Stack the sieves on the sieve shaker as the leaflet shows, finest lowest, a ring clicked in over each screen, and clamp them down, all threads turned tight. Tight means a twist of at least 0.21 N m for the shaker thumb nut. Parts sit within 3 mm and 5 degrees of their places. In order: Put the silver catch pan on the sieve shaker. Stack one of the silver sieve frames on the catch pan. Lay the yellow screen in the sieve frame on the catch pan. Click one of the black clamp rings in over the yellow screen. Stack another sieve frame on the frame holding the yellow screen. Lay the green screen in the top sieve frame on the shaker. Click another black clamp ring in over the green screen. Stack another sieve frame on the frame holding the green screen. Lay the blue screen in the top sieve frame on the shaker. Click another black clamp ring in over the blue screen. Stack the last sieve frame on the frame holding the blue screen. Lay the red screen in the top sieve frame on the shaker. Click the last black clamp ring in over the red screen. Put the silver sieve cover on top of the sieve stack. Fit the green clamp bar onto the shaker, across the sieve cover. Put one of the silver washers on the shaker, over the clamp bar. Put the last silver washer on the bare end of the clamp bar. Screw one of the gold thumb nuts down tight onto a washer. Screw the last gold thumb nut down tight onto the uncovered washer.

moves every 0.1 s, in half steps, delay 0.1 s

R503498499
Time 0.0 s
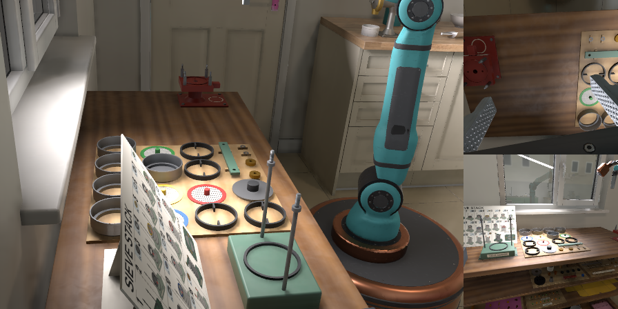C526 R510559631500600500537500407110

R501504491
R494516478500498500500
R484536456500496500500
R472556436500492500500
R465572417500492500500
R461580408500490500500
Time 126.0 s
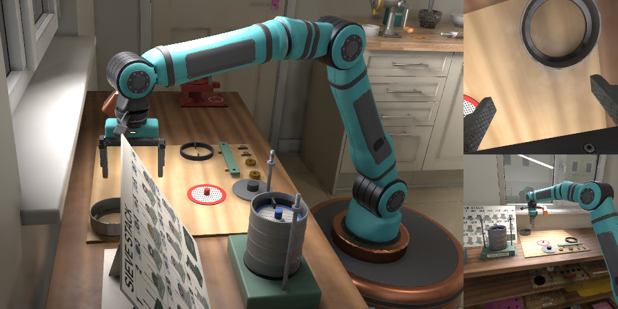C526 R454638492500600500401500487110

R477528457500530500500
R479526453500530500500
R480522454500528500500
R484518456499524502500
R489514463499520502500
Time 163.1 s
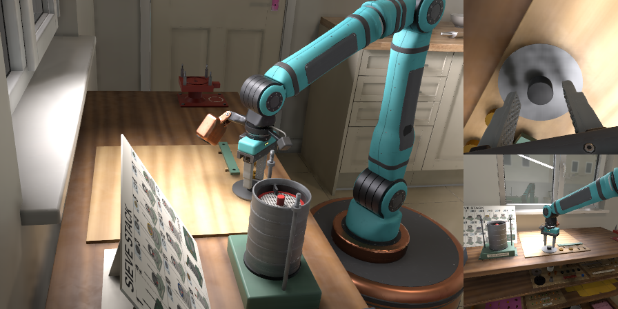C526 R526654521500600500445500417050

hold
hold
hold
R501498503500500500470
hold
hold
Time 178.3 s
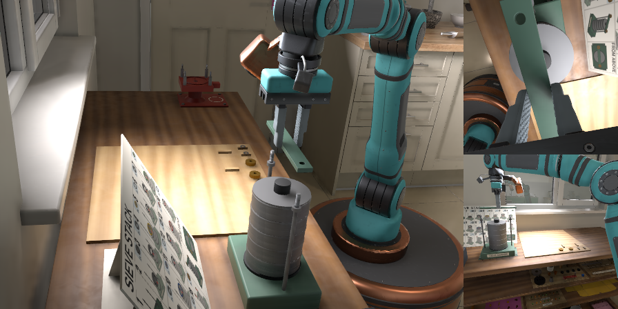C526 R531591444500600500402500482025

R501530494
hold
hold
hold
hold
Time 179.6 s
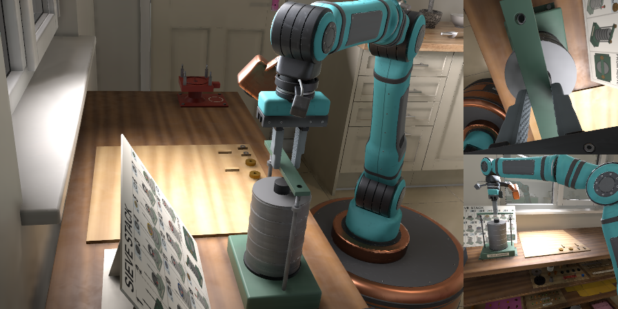C526 R531598440500600500402500482025

R501500503
R501506503
R502510501
R503514502
R503518502
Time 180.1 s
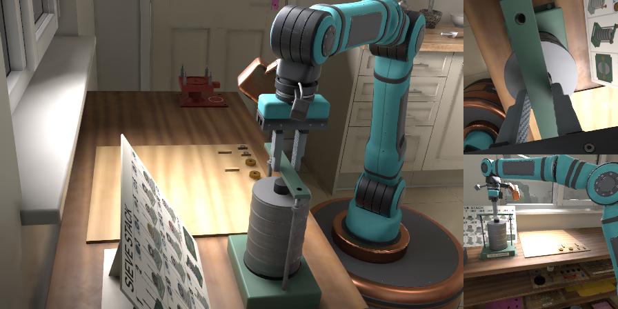C526 R531600440500600500402500482025

R501524503
R501526503
R501524503
R501514503
hold
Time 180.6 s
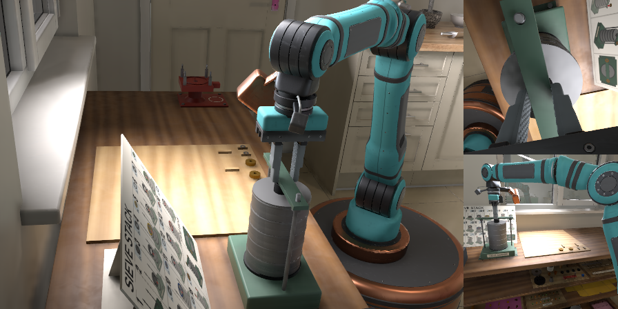C526 R531605440500600500402500482025

hold
R501498503500500500517
hold
hold
hold
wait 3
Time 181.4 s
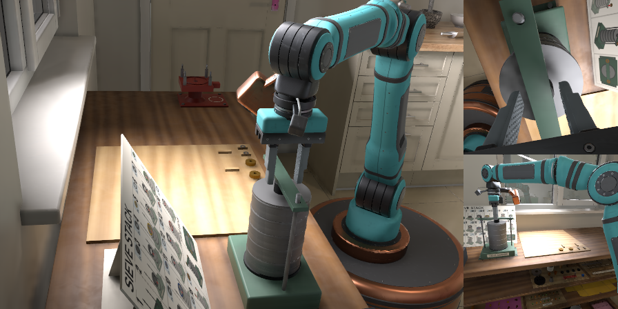C526 R531606440500600500402500482042

hold
R502480504
R501460510500498500500
R501434531500490500500
R497424558500482500500
R497436593500474500500
R496462620500466500500
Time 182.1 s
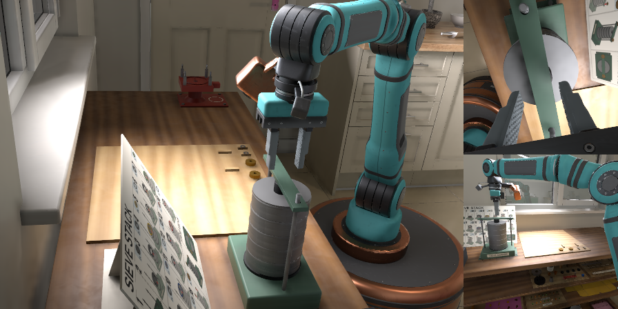C526 R531598444500600500403500477042

R493484637499460502500
R493498641499458502500
R492508643500458500500
R493520641500458500500
R492532638502458501500
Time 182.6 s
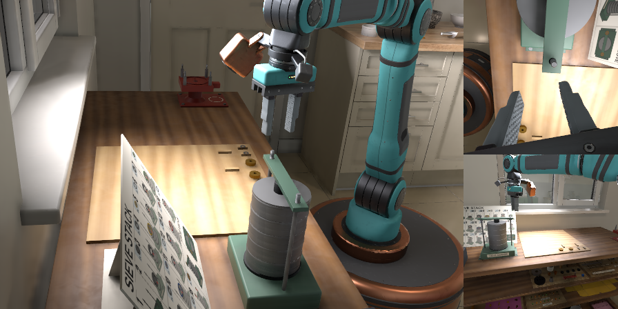C526 R529594470500600499412500452042

R494542635502458501486
R494552630502458501500
R494562626500458500500
R494568623499458502500
R495572622499458502500
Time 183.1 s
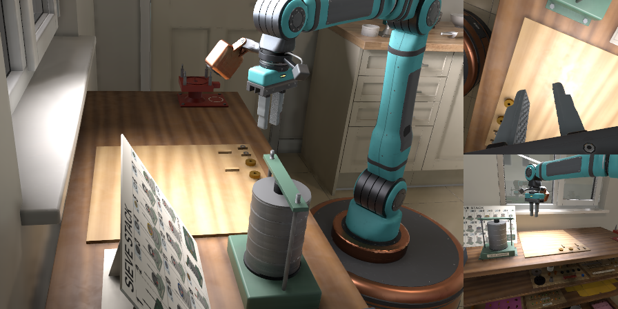C526 R528604498501600500432500427028

R495574622501458503500
R494574619502458501500
R494574619502458501500
R494574619502460501500
R494576619502460501500
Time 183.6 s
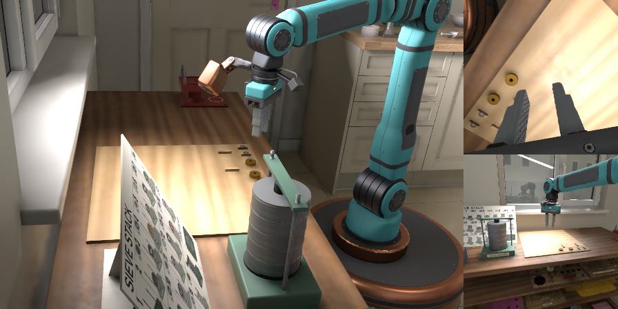C526 R526619523501600499457500410028

R494576619502460501500
R494574619500458500500
R494574619499458502500
R494574619499458502500
R495574617501460503500
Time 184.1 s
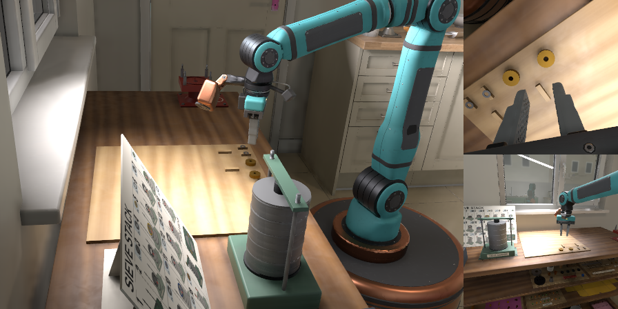C526 R524636547501600499486499401028

R495572613502460501500
R496566604502464501500
R497552581502470501500
R498536559502480501500
R500518532502488501500
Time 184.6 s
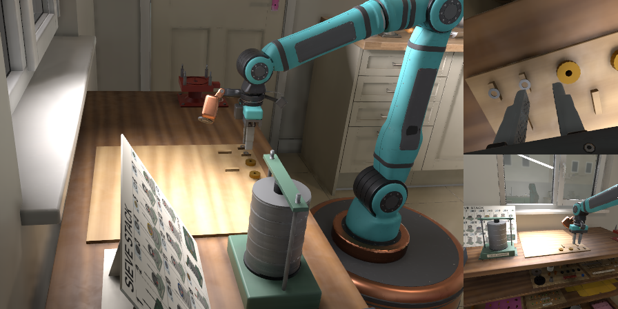C526 R523651570501600499514499401028

hold
hold
hold
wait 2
R501500498
hold
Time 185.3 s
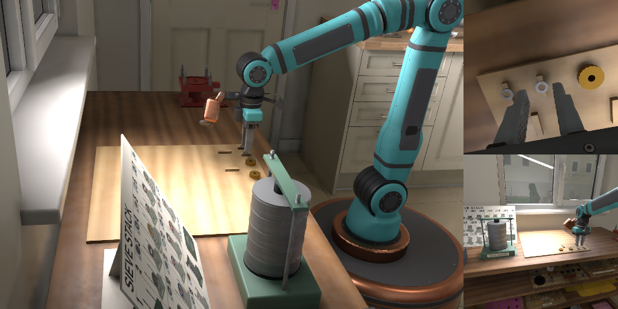C526 R523653574500600500519500402028

hold
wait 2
R503508499
R504516498
R504524498
R503522499
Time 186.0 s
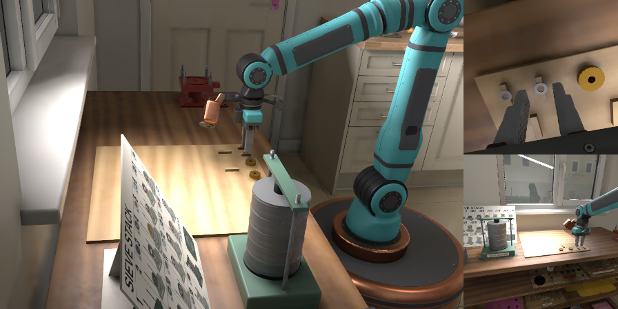C526 R523655574500600500519500402028

R502514501
hold
hold
R502498501500500500484
hold
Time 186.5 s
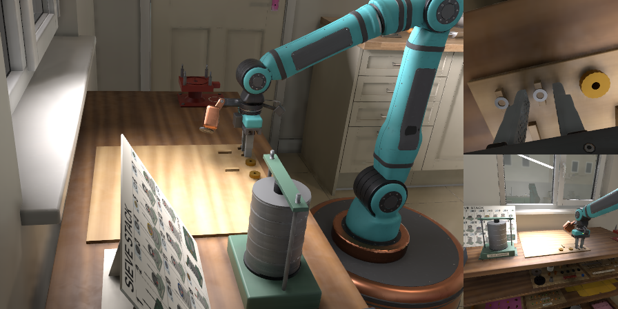C526 R523658574500600500519500402028

hold
hold
R503496499
R503482499500500500495
R502468501
R500456500
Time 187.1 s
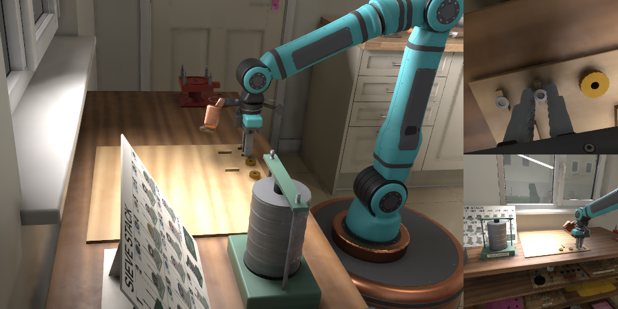C526 R523657573500600500519500402015

R500458500
R500470500
R502484501
hold
hold
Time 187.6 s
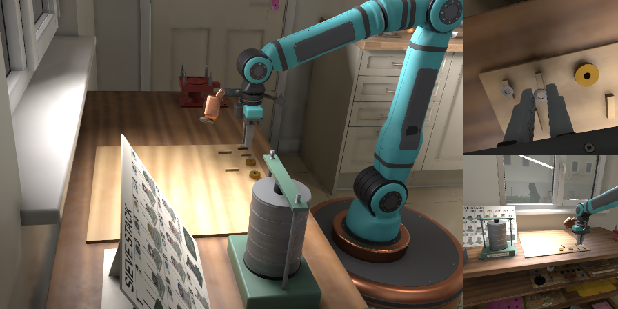C526 R523651574501600500519500402015

hold
R506488482500498500500
R509476464500494500500
R514460432499488502500
R519446407499484502500
R522436386498480499500
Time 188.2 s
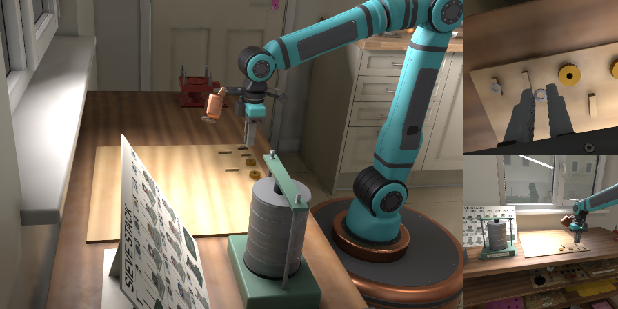C526 R524647567500600500523500403015

R522430377498480499500
R523430372498478499500
R523428372498478499500
R525428372498478499500
R525428372498478499500
